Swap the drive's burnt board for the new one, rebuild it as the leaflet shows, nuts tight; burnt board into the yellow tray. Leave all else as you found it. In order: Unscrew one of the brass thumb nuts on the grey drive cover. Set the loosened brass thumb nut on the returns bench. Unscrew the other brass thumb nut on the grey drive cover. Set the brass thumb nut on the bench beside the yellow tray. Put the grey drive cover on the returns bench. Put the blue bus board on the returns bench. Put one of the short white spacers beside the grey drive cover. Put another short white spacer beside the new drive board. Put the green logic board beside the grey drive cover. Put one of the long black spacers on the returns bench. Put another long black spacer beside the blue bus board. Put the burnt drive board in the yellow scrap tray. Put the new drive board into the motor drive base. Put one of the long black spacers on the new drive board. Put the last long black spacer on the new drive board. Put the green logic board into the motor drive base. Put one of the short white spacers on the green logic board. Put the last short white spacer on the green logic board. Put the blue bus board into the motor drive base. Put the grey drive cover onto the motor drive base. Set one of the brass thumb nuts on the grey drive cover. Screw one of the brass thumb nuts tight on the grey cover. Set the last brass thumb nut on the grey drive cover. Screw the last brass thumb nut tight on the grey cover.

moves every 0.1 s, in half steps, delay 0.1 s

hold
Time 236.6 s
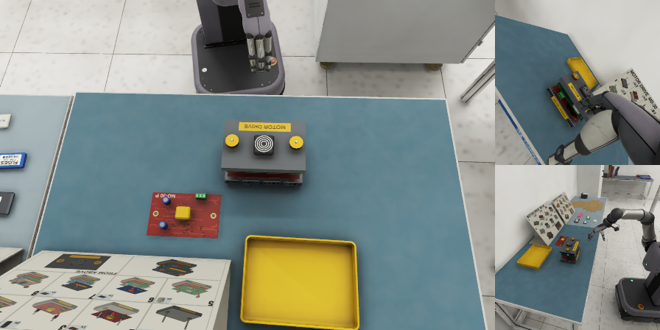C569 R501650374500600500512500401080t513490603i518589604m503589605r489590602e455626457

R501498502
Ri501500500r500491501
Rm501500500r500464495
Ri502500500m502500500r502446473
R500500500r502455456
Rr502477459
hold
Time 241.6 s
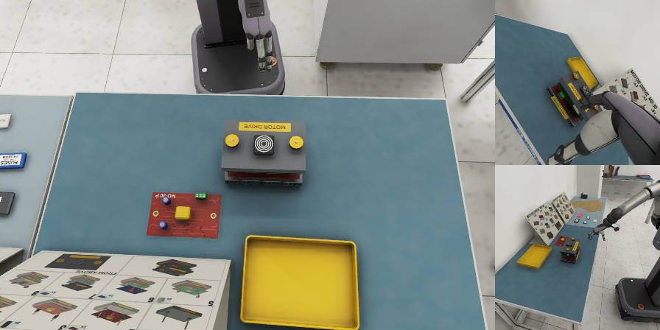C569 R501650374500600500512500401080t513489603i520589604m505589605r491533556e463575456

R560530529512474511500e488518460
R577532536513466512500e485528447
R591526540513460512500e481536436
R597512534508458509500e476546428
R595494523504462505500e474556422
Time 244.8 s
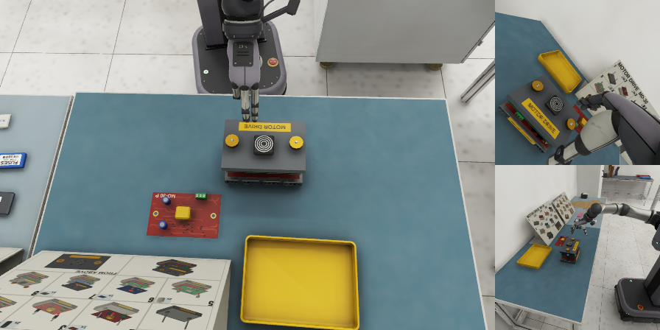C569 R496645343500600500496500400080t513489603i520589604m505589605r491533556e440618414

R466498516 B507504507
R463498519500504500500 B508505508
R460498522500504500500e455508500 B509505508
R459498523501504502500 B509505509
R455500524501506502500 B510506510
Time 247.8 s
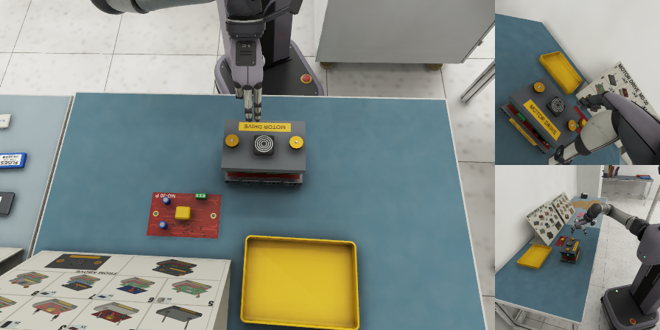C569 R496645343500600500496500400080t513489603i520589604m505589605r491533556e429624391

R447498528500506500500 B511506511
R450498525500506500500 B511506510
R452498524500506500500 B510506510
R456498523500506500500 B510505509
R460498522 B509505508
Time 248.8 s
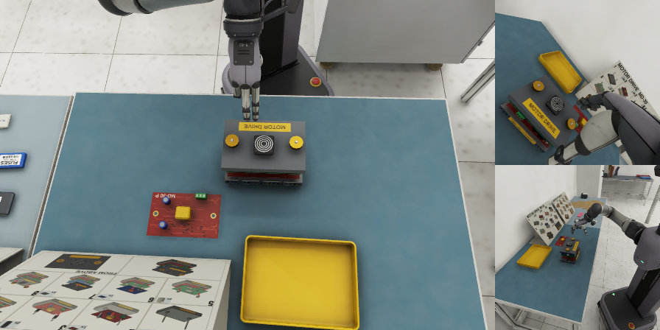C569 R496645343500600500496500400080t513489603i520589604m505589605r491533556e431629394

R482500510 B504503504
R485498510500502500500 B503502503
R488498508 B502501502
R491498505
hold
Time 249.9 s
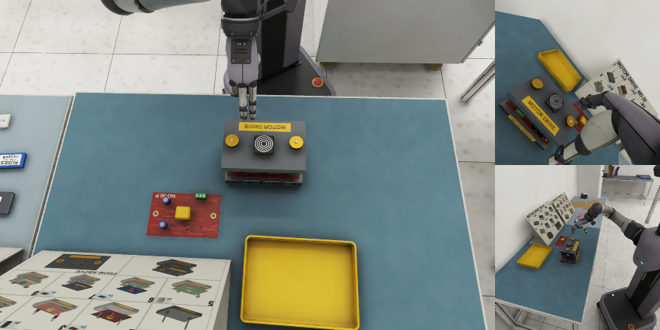C569 R494645344500600500491500400080t513491604i520587605m505588605r491533556e432630395

R495488488498556501500t500512500i500489500m500488500
R494492490498538501500t500512500i500488500m500488500
R494496490498530501500t500513500m500488500
R494498490500526500500t500506500i500495500m500495500e511486491
R494498490500526500500t500504500i500498500m500495500e509478495
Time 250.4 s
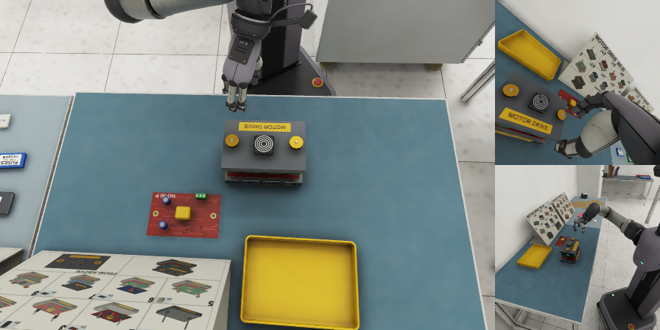C569 R493642342500600500453500412042t513511604i520565605m505567605r491533556e438626387

R492498488500526500500t500499500m500499500e505460503
R492498488500526500500t501511499i500493499m500494499r500501499e505460503
R490498485500532500500t500503500i500499500m500498500r500501500e510452502
R478506472501558502500t501513498i500494499m500493498r500500499e520438496
R467516457501584502500t499497500i500503500m500501500r500500501e536424487
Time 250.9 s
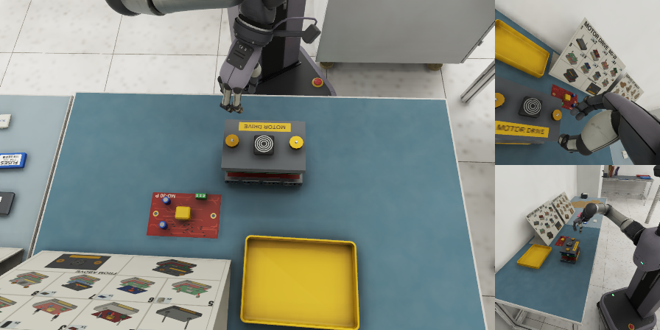C569 R492642339501600500439501421031t513518604i520561605m505563605r491534555e439620386

R462532451500604503500e550424478
R465544454498612501500t499494501e560430471
R472554466498614501500e571432469
R482556476497608503500e576436471
R489550488497580503500e561452478
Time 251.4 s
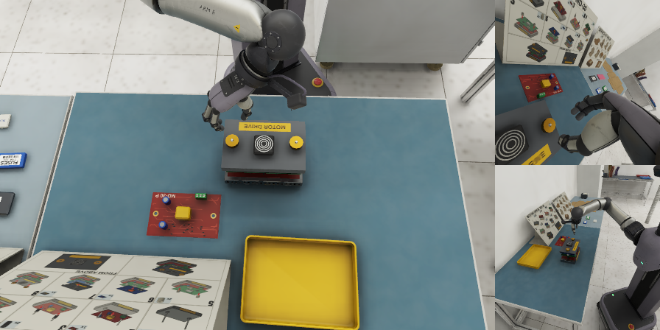C569 R485649330501600501403501477035t512515604i520563605m505563605r491534556e449606382

R495538494497548503500e539472487
R497522500498522501500
hold
R501502502
hold
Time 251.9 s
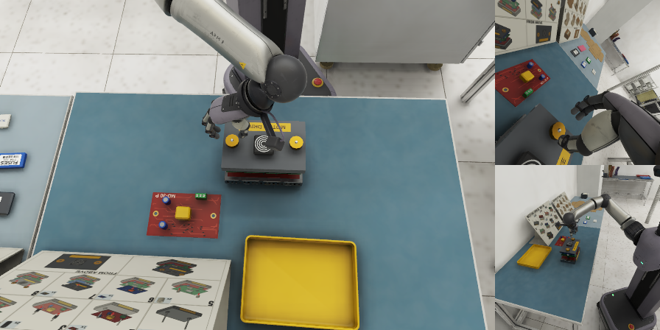C569 R484657329500600500401500513035t512515605i520563605m505563605r491534556e457599379

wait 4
R504496502
hold
hold
hold
R501500502
R503510503
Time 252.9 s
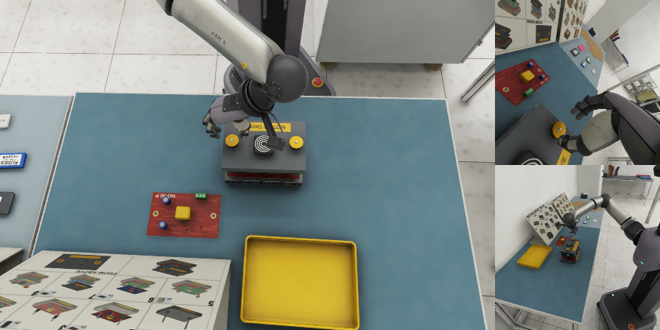C569 R484657329500600500401500513035t512515605i520563605m505563605r491534556e458599379

R504522505e504498499
R504536505e511492498
R504542505e516488497
R503538503e516488497
R501528502e514490498
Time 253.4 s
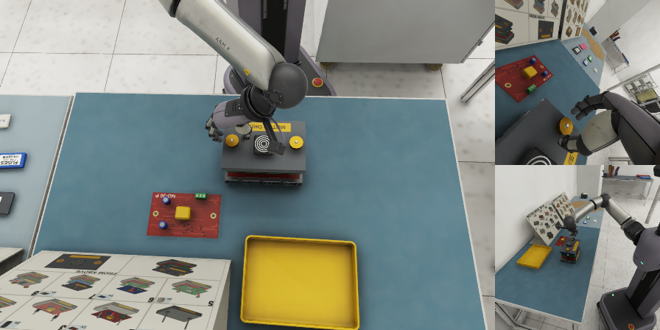C569 R485663329500600500401499513035t512515605i520563605m505563605r491534556e459598379

R501516502e508494501
Re504496502
hold
hold
hold
Rt500506500i500496500m500496500
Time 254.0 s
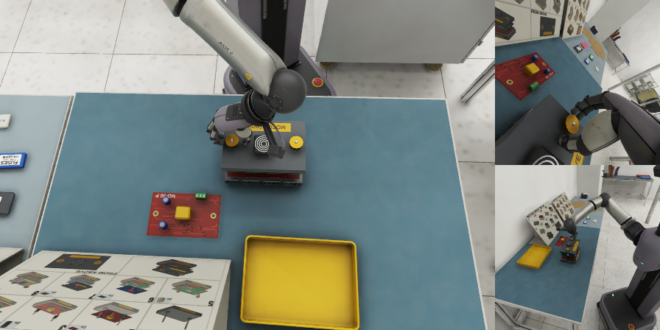C569 R485666329500600500401500513035t512515605i520563605m505563605r491534556e461597379

hold
Rt500506500i500496500m500496500
Rt500505500i500496500m500496500
Rt500500499i500496500m500496500
Rt500499499i500496500m500496500
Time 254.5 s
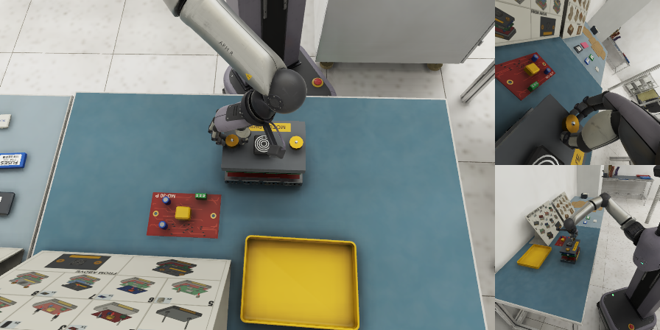C569 R485666329500600500401500513024t512521605i520558605m505558605r491534556e461597379

Ri500498500m500496500
Rt500499500i500501500m500496500
Ri500499500m500501500
Rt501509499i499495499m500497499r500500499
Rt502517496i499491498m500493497r500500497
Rt501511498i499495499m500495498
R501498502500498500500t501512497i499494498m500494498
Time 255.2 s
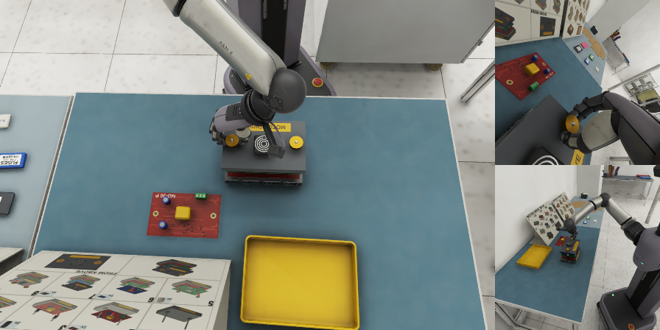C569 R485666329500600500401500513021t513521604i520556605m505555605r491534555e461597379

R501498502500492500500t501514496i499492498m500493497r500500498
R501498502500472500500t502515496r500500498
R501498502500444500500t502516496i499490498m499491497r500500498
R501498502500416500500r500500498e444508533
R500498500500392500500i499490497r500500498
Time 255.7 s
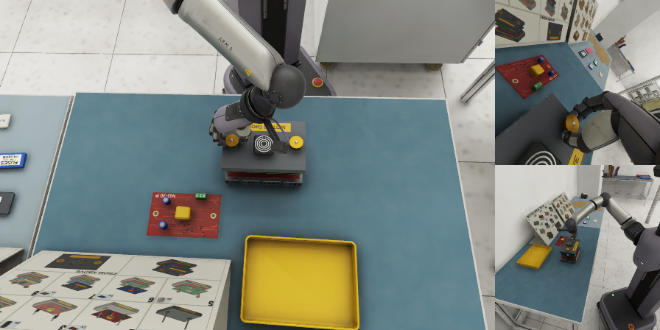C569 R485666329500600500400500500020t513522604i520556605m505554605r491534551e459596380

R503498500500390500500t500516495m500493497r500501498
R504498502500406500500t500518495r500501498e423542546
R506498500500424500500t500521493i499490497m500493497r500501498e424580532
R506498500500436500500t500518494m500493497r500501498
R506498500500440500500t500518494
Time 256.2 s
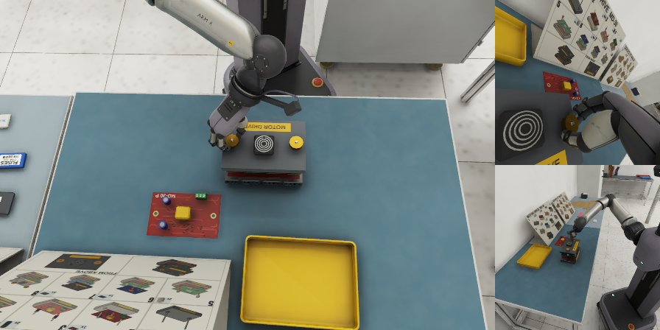C569 R484666329500600501425500434019t513523604i520555605m505553605r491535548e441609389

R506498500499430498500t501520493i498488496m500490496r500501499
R504498502499414498500t503522492i498486495m500488495e465704539
R503498503500398500500e474664555
R500500503500384500500e477602565
R500498503498376501500
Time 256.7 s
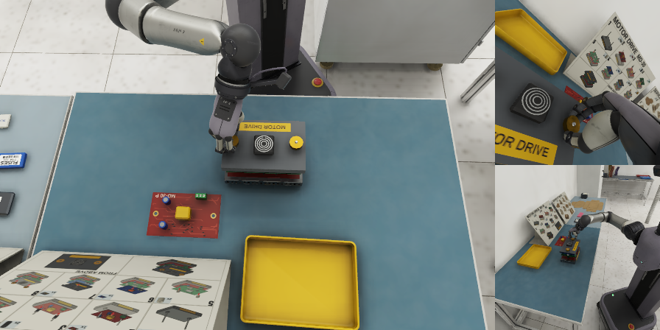C569 R485666329501600501474501403018t509524604i521555605m504555605r491536547e432644397

R500498503498370501500
R503498503499368498500
R503498503499366498500t506522492i497487496
R503498503500366497500e498474491
R504498505500366497500
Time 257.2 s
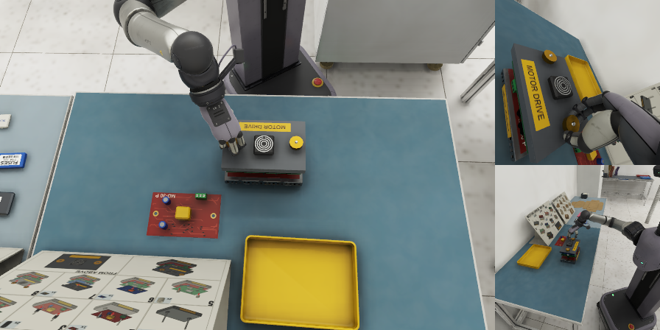C569 R484666329499600501553501415018t510523604i521555605m504554605r491536547e431650403

R504498505500366497500
R504498505502366499500
R504498505503364497500
R502498506503366497500
R502498506503372497500
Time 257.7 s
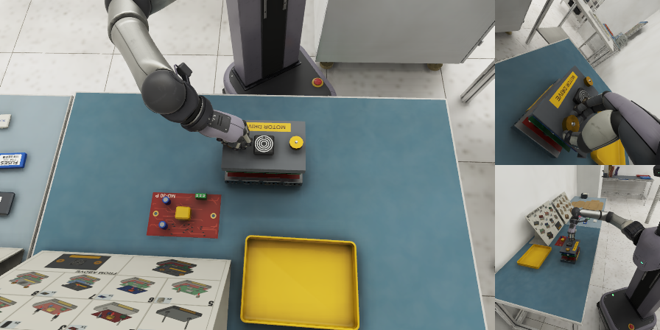C569 R485666329499600499600501503018t511523604i520555605m504553605r491536547e435630391

R501498504502382499500
R502498506502406499500
R502498506502440499500
hold
Rt505523491m500491496
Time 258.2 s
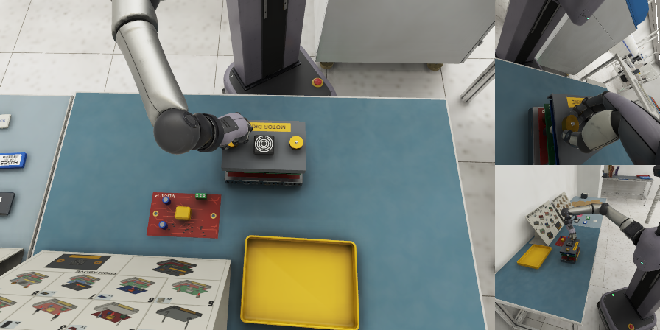C569 R485665328500600499578501563018t512523604i520555605m504553605r491536547e445617381

hold
hold
R500498503500500500500
hold
hold
hold
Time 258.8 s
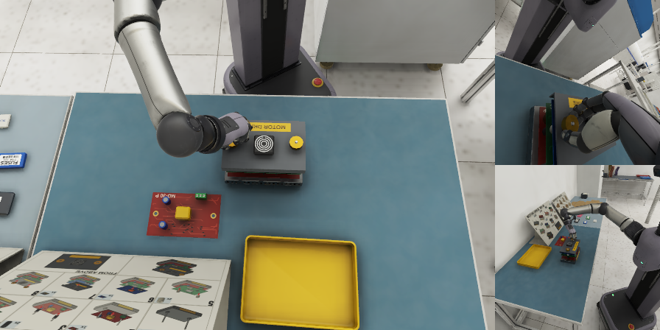C569 R485665328501600498574501567018t513523604i520555605m504553605r491536547e446617381

R500498503500500500500
Rt503523492i498486495m501491496
hold
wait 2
R501498504504514502500t501512497i499493498m500495498
R500498506505528503500t500500499i499500500m499500500
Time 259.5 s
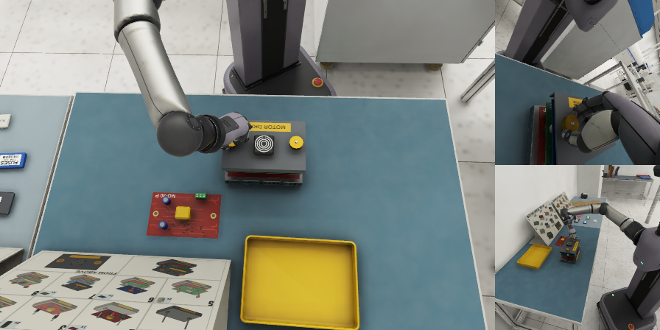C569 R485665328501600498574501567018t513523604i520555605m505553605r491536547e445617381

R500498506504560502500t500499500i500502500m500501500
R500498506503590500500t501498500i500503500m500503500
R501500504503616500500t501497500i500504500m500503500
R504500505502632499500t501495500i500505500m500505500r500499502e437630577
R504498502500640497500t500496500m500505500r500498505
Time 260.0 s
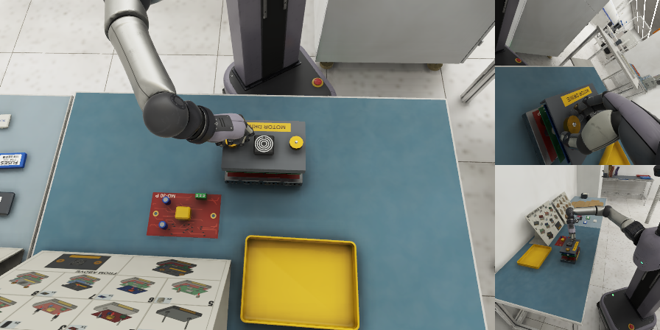C569 R484666329498600500598502521026t513519604i520559605m505558605r491536547e437625388

R503496500500646497500r500498506
R500496500499648498500t500500501r500498505
R500496500499646498500i500502500m501501500r500499504
R500496500497646500500
R502498499496646498500
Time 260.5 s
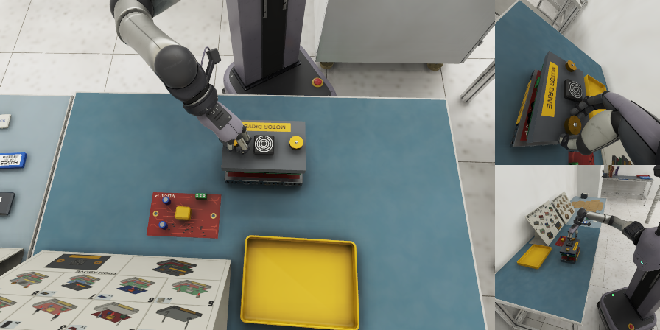C569 R485666330498600502562502422033t513517605i520562605m506563605r491533554e430647403

R502498499496646498500m500499500
R503498497496646498500
R503496497496646498500
R503496497497646500500i500499500
R502498499496646501500
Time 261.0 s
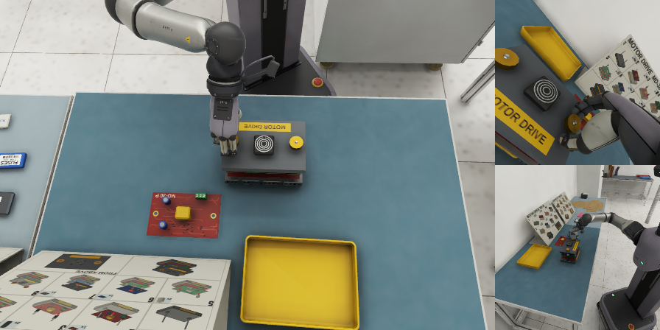C569 R485666329500600502466502406033t513517605i520563605m506562605r491533555e432636395

R499498498497646503500e571376414
R500498500497644503500
R500498500498642504500e598376432
R501498502500632503500e598388448
R500496500498616501500e593398466
